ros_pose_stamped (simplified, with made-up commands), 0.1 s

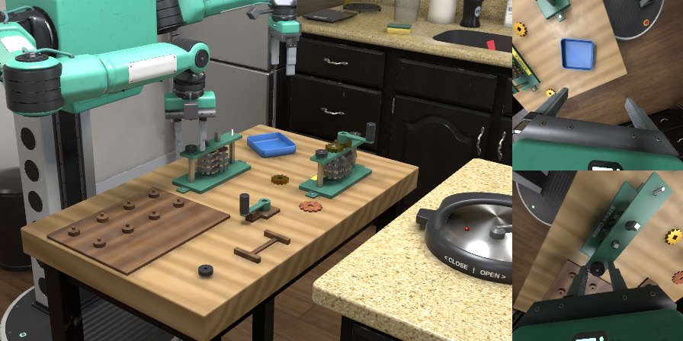R 467 -70 103, 1 0 -100, 71 71 1, 39. L 436 330 203, 1 -1 -100, -82 58 -2, 110. Base. Camera 1488 -1197 699, -55 74 -40, 80 60 1
right_pose: {position: {x: 0.4670, y: -0.0705, z: 0.1030}, orientation: {x: 0.383, y: 0.924, z: 0.003, w: 0.004}}
right_gripper: {position: 0.0392}
left_pose: {position: {x: 0.4358, y: 0.3297, z: 0.2030}, orientation: {x: -0.461, y: 0.887, z: -0.007, w: 0.004}}
left_gripper: {position: 0.1100}
base: {forward: 0.0000, left: 0.0000, turn_left: 0.000}

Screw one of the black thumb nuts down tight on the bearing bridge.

right_pose: {position: {x: 0.4662, y: -0.0708, z: 0.1022}, orientation: {x: 0.144, y: 0.990, z: 0.003, w: 0.003}}
left_pose: {position: {x: 0.4358, y: 0.3294, z: 0.2031}, orientation: {x: -0.461, y: 0.887, z: -0.007, w: 0.004}}
base: {forward: 0.0001, left: -0.0001, turn_left: 0.000}
